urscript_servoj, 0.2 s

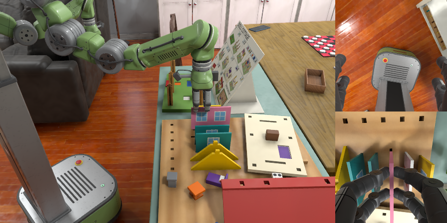R joints 59 17 41 54 121 146 18, 342 -638 147, 0 -1 -100, 71 70 -1, 0, tips 18 -7 147, 18 9 147, -18 8 147, -18 -8 146. L joints -13 -38 78 73 121 147 -126, 400 124 128, 0 0 -100, 17 -98 0, 126, tips 18 74 147, 18 -74 147, -18 -74 147, -18 74 147. Torso joints 700. Base. Camera -278 -1128 679, 56 60 -57, 71 -71 -4
servoj([1.0334, 0.3016, 0.7117, 0.9465, 2.1195, 2.5426, 0.3117]) # right
rq_move(255) # right
set_thumb([0.018, -0.007, 0.147]) # right
set_index([0.018, 0.009, 0.147]) # right
set_middle([-0.018, 0.008, 0.147]) # right
set_ring([-0.018, -0.008, 0.146]) # right
servoj([-0.2205, -0.6680, 1.3593, 1.2654, 2.1139, 2.5593, -2.2061]) # left
rq_move(0) # left
set_thumb([0.018, 0.074, 0.147]) # left
set_index([0.018, -0.074, 0.147]) # left
set_middle([-0.018, -0.074, 0.147]) # left
set_ring([-0.018, 0.074, 0.147]) # left
set_torso([0.700])
set_base([0.000, 0.000, 0.0000])

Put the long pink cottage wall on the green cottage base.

servoj([1.0134, 0.2684, 0.9074, 0.8502, 1.9795, 2.7095, 0.1481]) # right
set_thumb([0.018, 0.012, 0.137]) # right
set_index([0.018, -0.017, 0.133]) # right
set_middle([-0.018, -0.016, 0.133]) # right
set_ring([-0.018, 0.015, 0.133]) # right
set_base([0.000, 0.000, -0.0002])
